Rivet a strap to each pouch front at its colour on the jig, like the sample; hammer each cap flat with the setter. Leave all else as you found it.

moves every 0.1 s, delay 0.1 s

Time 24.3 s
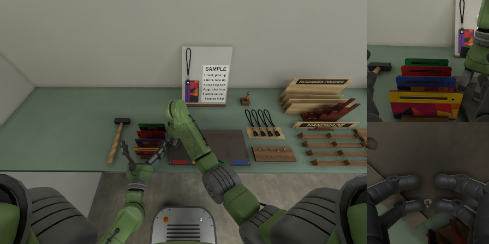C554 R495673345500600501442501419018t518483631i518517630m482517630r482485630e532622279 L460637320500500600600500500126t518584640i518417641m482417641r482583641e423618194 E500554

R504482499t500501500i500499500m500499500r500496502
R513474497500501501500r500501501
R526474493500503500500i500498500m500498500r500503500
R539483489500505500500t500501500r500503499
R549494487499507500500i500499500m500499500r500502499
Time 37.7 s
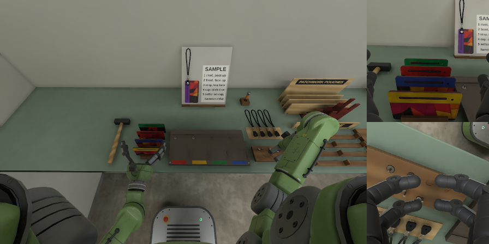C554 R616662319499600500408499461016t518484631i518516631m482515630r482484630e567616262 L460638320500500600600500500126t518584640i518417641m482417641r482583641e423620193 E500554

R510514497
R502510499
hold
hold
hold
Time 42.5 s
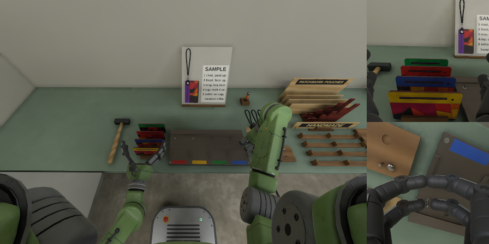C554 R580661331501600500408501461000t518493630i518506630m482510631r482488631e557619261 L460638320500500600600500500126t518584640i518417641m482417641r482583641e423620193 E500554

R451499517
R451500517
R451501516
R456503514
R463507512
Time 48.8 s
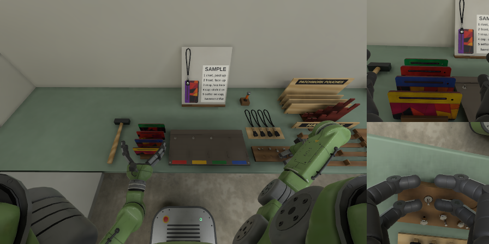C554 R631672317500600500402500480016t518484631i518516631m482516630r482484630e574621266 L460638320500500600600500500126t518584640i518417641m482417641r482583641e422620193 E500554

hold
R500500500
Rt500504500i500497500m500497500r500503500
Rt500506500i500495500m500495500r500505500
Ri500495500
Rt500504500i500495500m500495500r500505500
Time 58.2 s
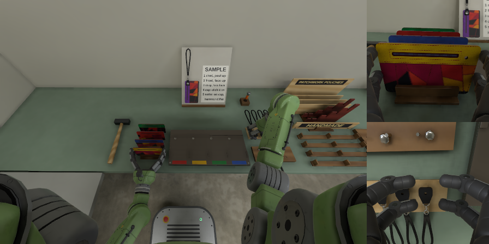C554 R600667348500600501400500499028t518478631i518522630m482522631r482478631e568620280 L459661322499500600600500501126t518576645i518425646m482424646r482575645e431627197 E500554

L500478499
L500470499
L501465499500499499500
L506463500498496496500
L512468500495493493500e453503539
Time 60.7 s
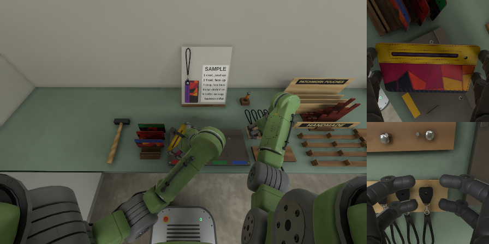C554 R600666348500600500400500500028t518478631i518522630m482522631r482478631e568620280 L500641327469583546546471584126t518575645i518424645m482424645r482575646e468628257 E500554

R499499499 L517507506489490489500
L517507506489489489500
L517507506490489488500
L517507507490490488500
L517507507490490489500
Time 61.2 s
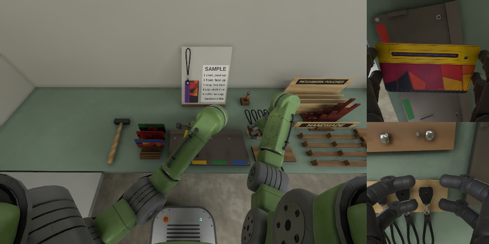C554 R600666348500600500400500500028t518478631i518522630m482522631r482478631e568620279 L511645331481596522522482596126t518575645i518424645m482424645r482575646e474617266 E500554

L517508506490490489500r500495501
L515513505490491489500
L513518505492492491500e503506513
Re500499501 L507519503495495494500r500495502e500508507
L502517500498498497500e498509501
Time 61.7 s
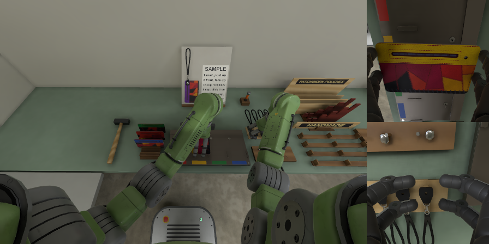C554 R600666348500600500400500500028t518478631i518522630m482522631r482478631e568620279 L520652334497600501502499600126t518575645i518424645m482424645r482575645e478616276 E500554

L500510499i500503501
L500503499501500499500
L499500499
hold
hold
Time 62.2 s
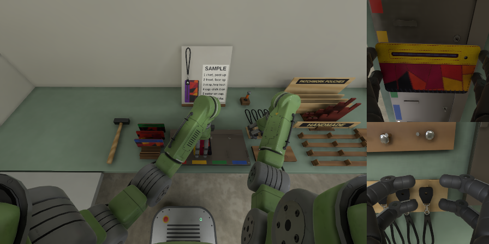C554 R600665348500600500400500500028t518478631i518522630m482522631r482478631e568619279 L521657334500600500500500600126t518575645i518424645m482424645r482575646e477618276 E500554

L499499499
hold
hold
L498499498
hold
L499499499
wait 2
L497505499
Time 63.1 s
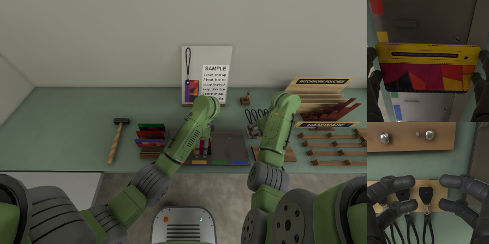C554 R600665348500600500400500500028t518478631i518522630m482522631r482478631e568619279 L521657334500600500500500600126t518575645i518424645m482424645r482575646e477618276 E500554

L494512500e497502498
L493516500500499501500
L493517500
L495514500
L497510499
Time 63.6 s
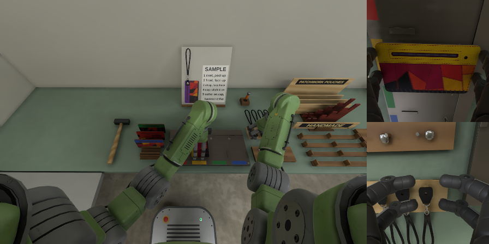C554 R600666348500600500400500500028t518478631i518522630m482522631r482478631e568620279 L519664335499600500499500600126t518575645i518424645m482424645r482575646e475622275 E500554

L499508499
L499507499
L499504499
hold
L499500499
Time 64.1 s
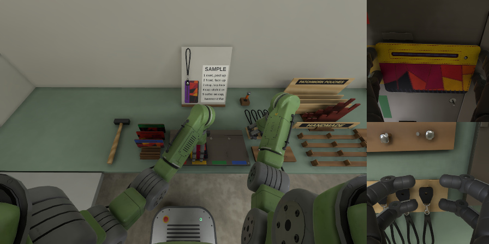C554 R600666348500600500400500500028t518478631i518522630m482522631r482478631e568620279 L518669335499600500499500600126t518575645i518424645m482424645r482575646e475624274 E500554

Lm500503501
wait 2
Lt500499500i500502501m500502501r500497501
Lt500501500i500501500m500500501r500501500
Li500499500m500499500
Lt500502500i500498499m500499499r500502500
Lt500502499i500497498m500498498r500502499
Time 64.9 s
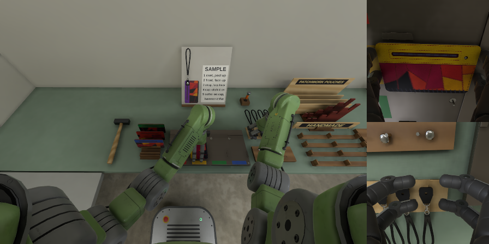C554 R600666348500600500400500500028t518478631i518522630m482522631r482478631e568620279 L518669335499600500499500600126t518577645i518423645m482423645r482576645e475624274 E500554

Lt500503498i500497498m500496498r500503499
Lt500505497i500495497m500495497r500506496
Lt500503498i500497499m500498499r500506496
Li500499500r500503498
Lr500500499
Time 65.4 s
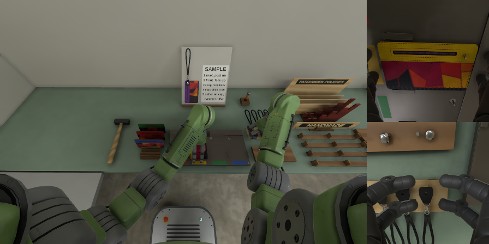C554 R600666348500600500400500500028t518478631i518522630m482522631r482478631e568619279 L518669335499600500499500600126t518582642i518418642m482419643r482582642e475624274 E500554

L499494499r500499501
L499484499
L498474498501501501500t500502498i500497498m500497498r500502499
L495467497503503503500
L492467496505506506500
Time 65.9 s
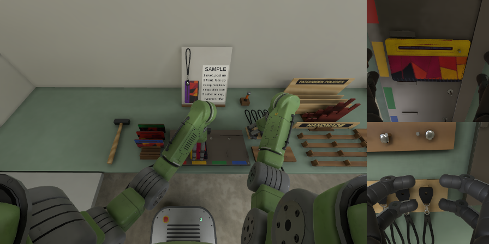C554 R600666348500600500400500500028t518478631i518522630m482522631r482478631e568619279 L518661334498600501500499600126t518583641i518418642m482418642r482582642e475621274 E500554

L489475495507508508500t500501500
L487483494509509509500
Re500501501 L486488494510510510500e494493482
L485491494510511511500
L485492493510511511500
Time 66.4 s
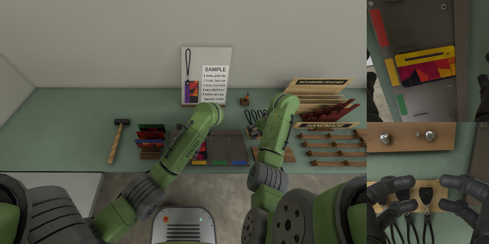C554 R600667348500600500400500500028t518478631i518522630m482522631r482478631e568621279 L511651332484597519518484597126t518584641i518416641m482416641r482584641e473615267 E500554

L485493493511510511500
L485493494511510511500
L485493494510510510500
L485492493510510510500
L485492493510510511500
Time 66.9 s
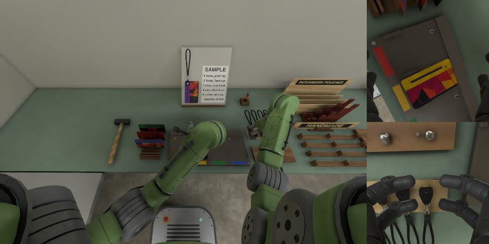C554 R600667348500600500400500500028t518478631i518522630m482522631r482478631e568621279 L503646330472586541541472587126t518584641i518416641m482416641r482584641e467617257 E500554

L485493494510510511500
L484493494511510510500
L484494494511510510500
L484495494510510511500
L483496494510510511500
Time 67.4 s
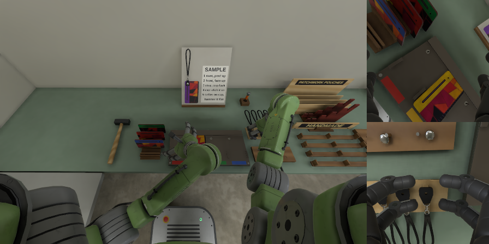C554 R600667348500600500400500500028t518478631i518522630m482522631r482478631e568621280 L494642328466568565565467568126t518584641i518416641m482416641r482584641e454622245 E500554

L482497495511510510500
L482499495511510510500
L481500495511510511500e470507483
Re500501501 L480501496511510511500e469510483
L479503497510510510500
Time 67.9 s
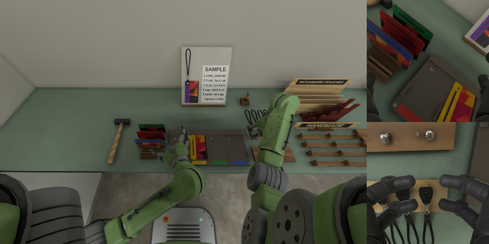C554 R600666348500600500400500500028t518478631i518522630m482522631r482478631e568620280 L485640326469549582582470549126t518584641i518416641m482416641r482584641e441623237 E500554

L478504497510510510500
L477506496511510511500
L477507497511510510500
L477507498511510510500
L477507498511510510500
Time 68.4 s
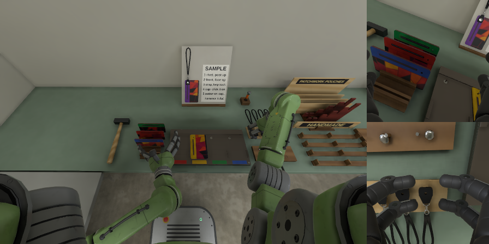C554 R600665348500600500400500500028t518478631i518522630m482522631r482478631e568619280 L474641325479526594594479527126t518584641i518416641m482416641r482584641e424622226 E500554

L477507498511511511500
L477507498511511511500
L478509498511510510500
L481512500511509509500
L487518503507507507500
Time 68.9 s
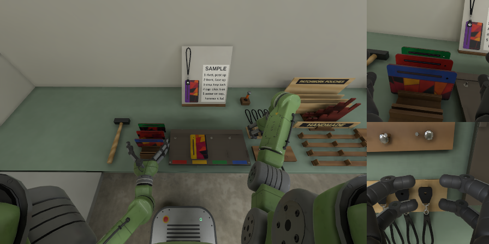C554 R600665348500600500400500500028t518478631i518522630m482522631r482478631e568619280 L462645325494504600600495506126t518584641i518416641m482416641r482584641e422619205 E500554

L494521504502504503500
L498515504500502501500
L499506503
hold
hold
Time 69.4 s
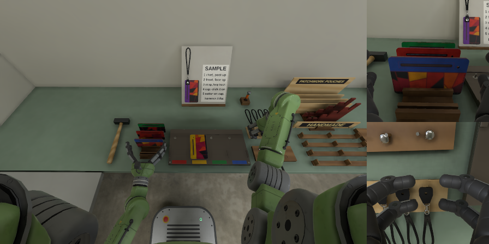C554 R600665348500600500400500500028t518478631i518522630m482522631r482478631e568619280 L459652327500500600600500500126t518584641i518416641m482416641r482584641e437624196 E500554

hold
hold
hold
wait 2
L500500499
hold
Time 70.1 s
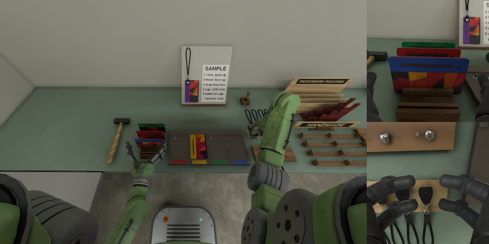C554 R600665348500600500400500500028t518478631i518522630m482522631r482478631e568619280 L459652327500500600600500500126t518584641i518416641m482416641r482584641e437624196 E500554

hold
L500504505
L501508511501500500500
L501511513
L501513511
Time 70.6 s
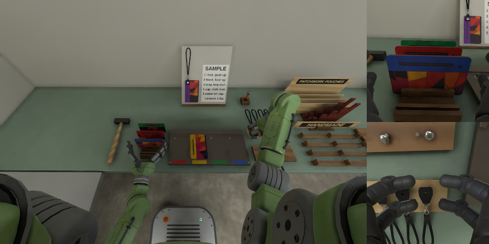C554 R600665348500600500400500500028t518478631i518522630m482522631r482478631e568619280 L459654329500499600600500500126t518584641i518416641m482416641r482584641e439626198 E500554

L500513508
L500510505
L500506501500500500500
hold
L499499499
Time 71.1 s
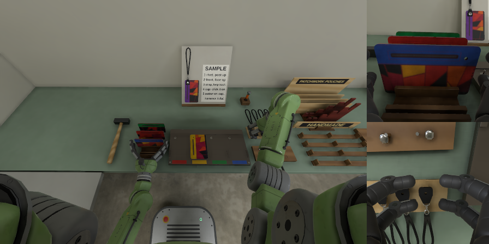C554 R600665348500600500400500500028t518478631i518522630m482522631r482478631e568619280 L460660334500499600600500500126t518584641i518416641m482416641r482584641e441630202 E500554

Lt500496502i500503502m500503502r500497502
Lt500491505i500509505m500508505r500491505
Lt500488505i500513505m500512505r500488505
Lt500490504i500512504m500512504r500488504
Lt500495501i500505501m500509502r500491502
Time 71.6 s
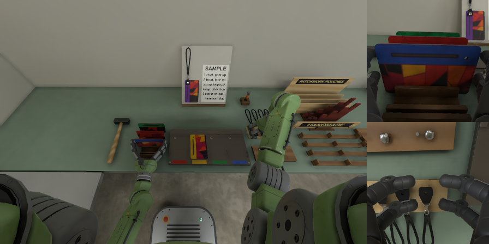C554 R600665348500600500400500500028t518478631i518522630m482522631r482478631e568619280 L460660334500499600600500500126t518576645i518423645m482423645r482577645e441630202 E500554

Lt500503499i500502502m500503502r500498502
Lt500501500i500505503m500505503r500496503
Lr500496502
Lt500499500r500494502
Li500503501
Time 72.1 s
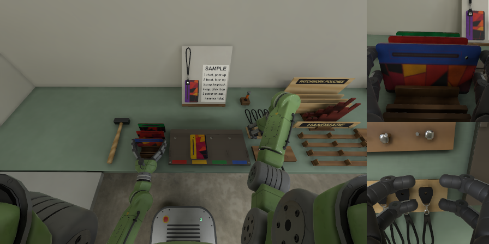C554 R600665348500600500400500500028t518478631i518522630m482522631r482478631e568619280 L459660334499499600600500501126t518577645i518425646m482425646r482576645e441630202 E500554

hold
L500498499
L500490499
L500480500
L500472499e497493494
L502466499500499499500e492492494
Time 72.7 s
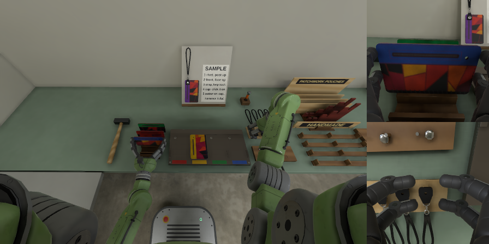C554 R600665348500600500400500500028t518478631i518522630m482522631r482478631e568619280 L459654334499499600600500501126t518577644i518425646m482425646r482576645e441629201 E500554

L509464498499497497500
L516467498496495495500
L523478498493492493500e462496535
L529487497491491491500e472510547
L533492496489490490500e491517551
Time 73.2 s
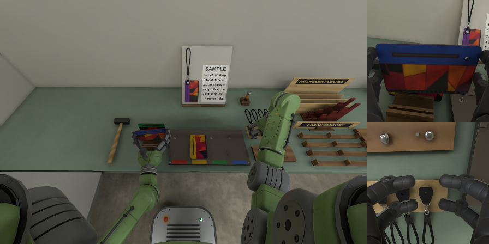C554 R600665349500600500400500500028t518478631i518522630m482522631r482478631e568619280 L468639333491507599599491510126t518577644i518425646m482425646r482576645e428624208 E500554

L534494496489490490500e510517548
L534494496489490490500m500504501
L534493496489489490500
L533493495489489490500
L532494496489489489500
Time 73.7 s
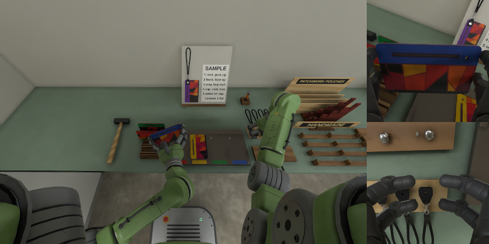C554 R600665348500600500400500500028t518478631i518522630m482522631r482478631e568619280 L486636331476530592592477532126t518577644i518425646m482425645r482576645e434631232 E500554

L532495497489489489500
L532496498489490489500
L532497498490490489500
L532499499490490489500
L532500500489490489500
